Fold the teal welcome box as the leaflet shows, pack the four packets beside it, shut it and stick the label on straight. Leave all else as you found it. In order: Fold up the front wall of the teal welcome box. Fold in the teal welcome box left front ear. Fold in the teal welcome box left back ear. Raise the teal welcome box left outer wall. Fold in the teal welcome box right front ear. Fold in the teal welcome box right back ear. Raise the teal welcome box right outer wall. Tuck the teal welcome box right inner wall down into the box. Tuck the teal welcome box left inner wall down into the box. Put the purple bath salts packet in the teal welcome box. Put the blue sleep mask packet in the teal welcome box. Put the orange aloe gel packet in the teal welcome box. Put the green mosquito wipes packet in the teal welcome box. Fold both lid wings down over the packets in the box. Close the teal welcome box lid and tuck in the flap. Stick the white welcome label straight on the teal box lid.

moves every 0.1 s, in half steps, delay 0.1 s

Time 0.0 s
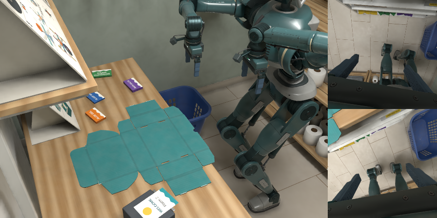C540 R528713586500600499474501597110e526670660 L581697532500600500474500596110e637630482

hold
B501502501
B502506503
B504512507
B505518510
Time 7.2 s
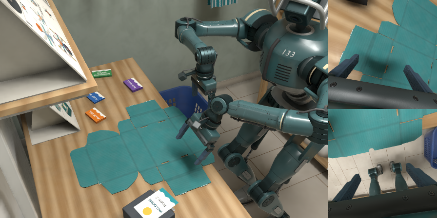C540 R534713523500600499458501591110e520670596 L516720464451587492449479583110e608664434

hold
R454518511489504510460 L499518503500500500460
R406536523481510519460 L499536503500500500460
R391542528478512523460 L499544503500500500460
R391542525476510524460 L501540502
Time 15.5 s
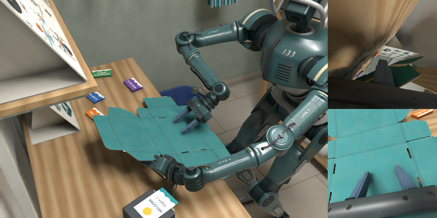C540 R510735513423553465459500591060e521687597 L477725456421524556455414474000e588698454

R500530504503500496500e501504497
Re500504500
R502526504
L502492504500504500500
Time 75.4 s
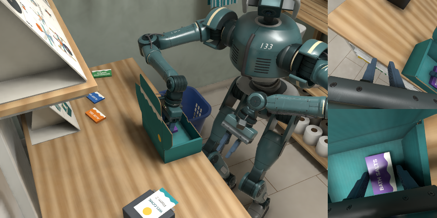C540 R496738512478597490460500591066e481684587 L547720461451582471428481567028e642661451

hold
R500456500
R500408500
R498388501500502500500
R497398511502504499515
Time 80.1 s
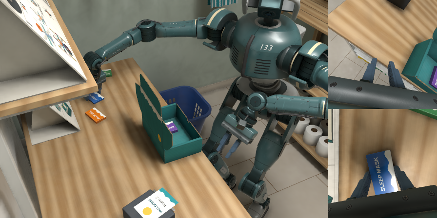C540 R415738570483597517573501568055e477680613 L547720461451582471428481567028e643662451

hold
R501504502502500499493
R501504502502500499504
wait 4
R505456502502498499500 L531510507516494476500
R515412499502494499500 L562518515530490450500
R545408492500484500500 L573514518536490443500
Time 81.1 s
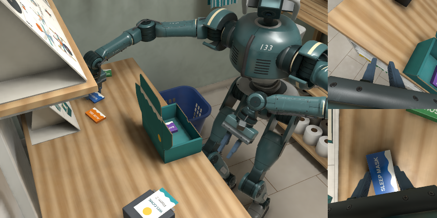C540 R415735571483597518573500569055e478679614 L550722461458587474426483565028e642661451

R580432489500472500500 L570512517536490447500
R602446487499466498500 L543508513523494467500
R612448484501466497500 L514502506509498486500
R616448480501464497500 L503500501
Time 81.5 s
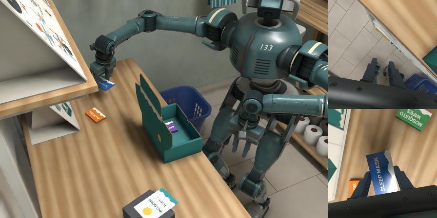C540 R431718568480597514559501581054e479673625 L563724465491599495418495558028e640659451

R616452475501464497500
R615456469499464498500
R616460462499464498500
R613466449501464497500e492480468
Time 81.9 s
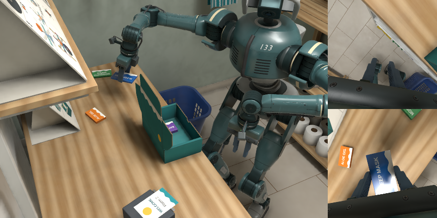C540 R457707563476597508534501594054e481671631 L563724465493600496418496558028e639659451

R610472438501464497500e489472449
R603482425501464497500e491462430
R597492413499464498500e495456417
R586500401499466498500e500460401
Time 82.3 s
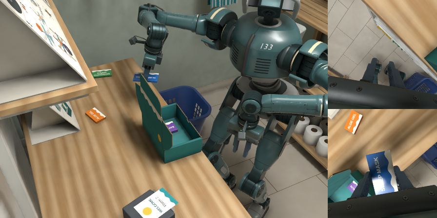C540 R480701550475597502507500600054e479665620 L563724465493600496418497557028e639658451

R572508392499468498500e504476392
R561516384499470498500e510490386
R551524383499472498500e518500389
R540530379497474499500
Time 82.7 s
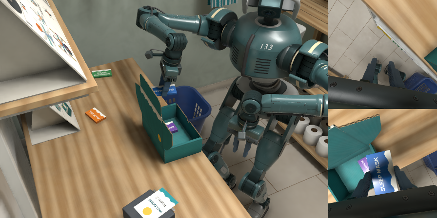C540 R497703527476597496482499598054e480659597 L563724465493600496418497557028e639658451

R532534377498476501500
R524536379498478501500
R517536387497480499500
R509524432497488499500
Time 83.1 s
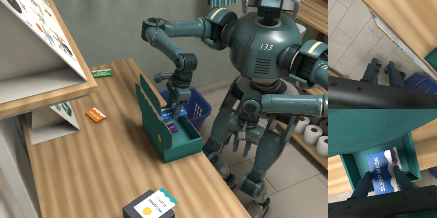C540 R504709500477597492465499594054e487661573 L563724465493600496418497557028e639658451

R503510476
hold
hold
R498526496
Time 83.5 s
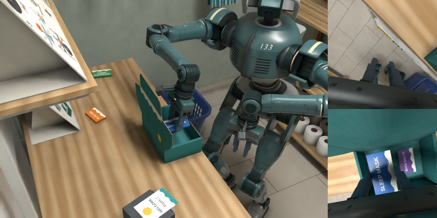C540 R506713491478597490460500592054e490663566 L563724465493600496418497558028e639658451

R500554496
R499572498
R500574500
R500570500
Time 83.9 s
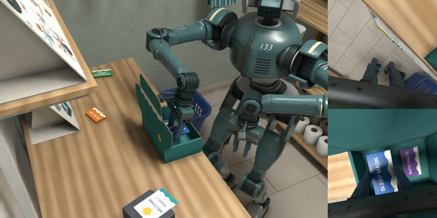C540 R505723491478597490460500592055e490668566 L563724465493600496418496557028e639658451

R500560500
R500546500
R500532500
R500516500
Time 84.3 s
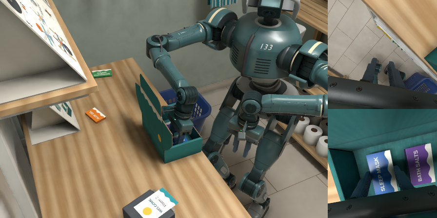C540 R505736491478597490460500592055e490675565 L563724465493600496418496557028e639658451

R500504500500500500514
R500504500
hold
hold
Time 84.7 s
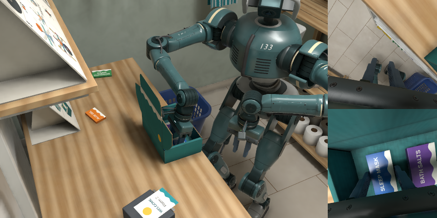C540 R505738491478597490460501592063e490676565 L563724465493600496418496557028e639658451

hold
hold
R500458500
R500412500
R498390501
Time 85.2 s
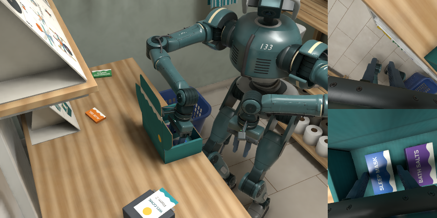C540 R505735491478597490460500592068e490674566 L563724465493600496418496557028e639658451

R497398511500502500507
R482416539500506500500
R468438573502512499500
R455448596500518500500
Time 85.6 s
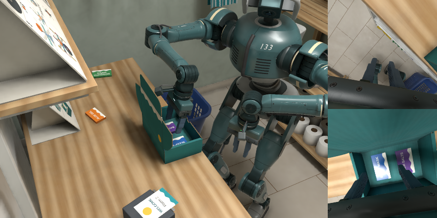C540 R504713495478597490462501592075e488664570 L563724465493600496418496557028e639658451

R450458607501520502500
R448462611502522499500
R444464613502524499500
R440468613502526499500e486492607
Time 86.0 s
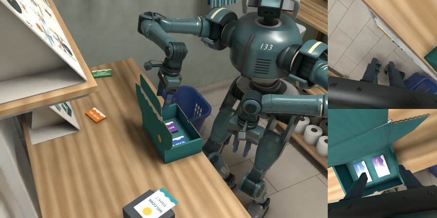C540 R493702517477597493475501597075e481660591 L563724465493600496418496557028e639658451

R436470610502530499500e494494605
R429476605503532501500e500502599
R422482602503536501500
R411494592502542499500
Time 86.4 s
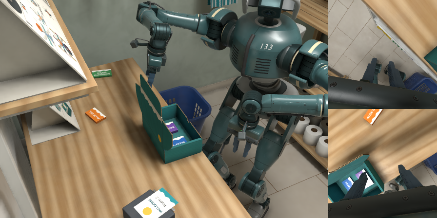C540 R479696542476597499497501600075e479659614 L563724465493600496418496557028e639658451

R400508575500546500500
R394528542501550502500
R391546512503550501500
R396560478503546501500
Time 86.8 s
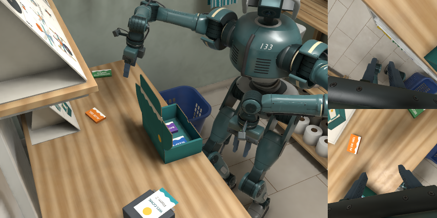C540 R458697558478597507531501595075e480663626 L563724465493600496418496557028e639658451

R405568453501542502500
R416572436500536504500
R425570426500532504500
R441560431499524503500
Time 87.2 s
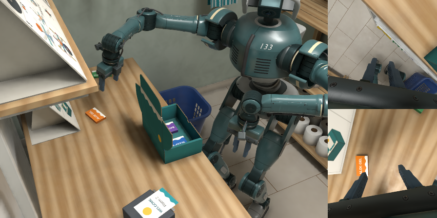C540 R437711549482597515560499580075e478667609 L563724465493600496418497557028e639658451

R455548440499518503500
R460542446499516503500
R473528462499510503500
R491512482
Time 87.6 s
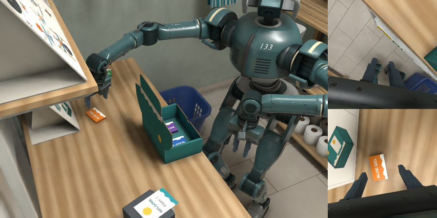C540 R425722536485597518573499569075e481671585 L563724465493600496418497557028e639658451

hold
hold
R496528502
R494552505
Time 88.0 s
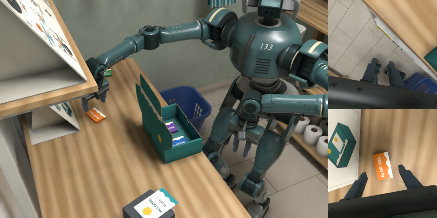C540 R424724534484597518574500568075e482672582 L563724465493600496418496558028e639658451

R494554505
R496544505
R499538503500498500500
R499532503
